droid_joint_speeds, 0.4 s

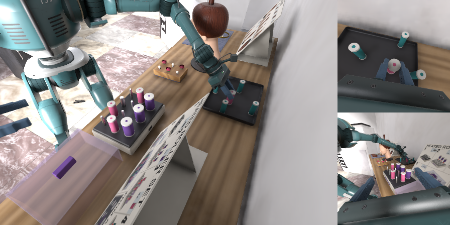R joints 23 27 -5 103 -67 85 -70, 424 -114 216, -6 99 -9, 98 8 21, 110. L joints 81 72 -103 80 -132 38 64, 569 572 58, 62 34 -71, 48 -88 0, 29. Torso joints 269. Base. Camera 897 31 550, -57 38 -73, 55 83 0

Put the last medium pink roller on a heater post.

[0.00, 0.00, 0.00, 0.00, 0.00, 0.00, 0.00, 0.00, 0.29, 0.20, 0.21, 0.32, 0.27, 0.40, -0.41, 0.81, 0.000, 0.000, 0.000, 0.000]
